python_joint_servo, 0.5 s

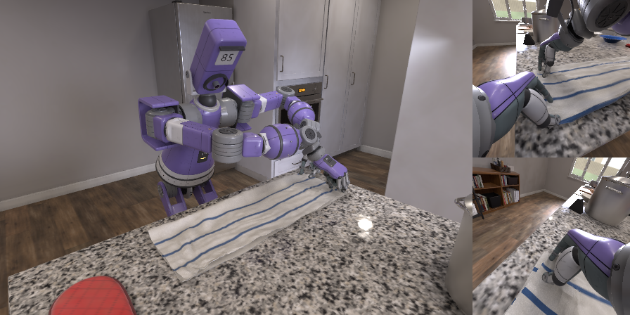R joints 114 -10 -92 73 50 -66 91, 538 254 16, -3 30 -95, 99 10 1, 18, tips 15 23 124, 15 69 125, 6 44 74, -10 40 66. L joints 97 103 -88 130 103 -25 22, 385 270 15, -3 -57 -82, -100 5 0, 18, tips 15 -24 124, 15 -70 125, 6 -44 74, -10 -40 66. Torso joints 394. Camera 1047 -598 476, -74 57 -34, 62 79 -2
right.servo_j([1.989, -0.170, -1.611, 1.267, 0.868, -1.144, 1.593])
right.gripper.move(0.018)
right.move_thumb(0.015, 0.023, 0.124)
right.move_index(0.015, 0.069, 0.125)
right.move_middle(0.006, 0.044, 0.074)
right.move_ring(-0.010, 0.040, 0.066)
left.servo_j([1.692, 1.802, -1.530, 2.269, 1.792, -0.437, 0.376])
left.gripper.move(0.018)
left.move_thumb(0.015, -0.024, 0.124)
left.move_index(0.015, -0.070, 0.125)
left.move_middle(0.006, -0.044, 0.074)
left.move_ring(-0.010, -0.040, 0.066)
torso.move(0.394)

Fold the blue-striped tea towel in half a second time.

right.servo_j([1.984, -0.172, -1.618, 1.262, 0.865, -1.139, 1.596])
right.gripper.move(0.012)
right.move_thumb(0.015, 0.028, 0.124)
right.move_index(0.015, 0.065, 0.125)
right.move_ring(-0.010, 0.040, 0.067)
left.servo_j([1.685, 1.792, -1.536, 2.261, 1.788, -0.428, 0.374])
left.gripper.move(0.013)
left.move_thumb(0.015, -0.028, 0.124)
left.move_index(0.015, -0.066, 0.125)
left.move_ring(-0.010, -0.041, 0.066)
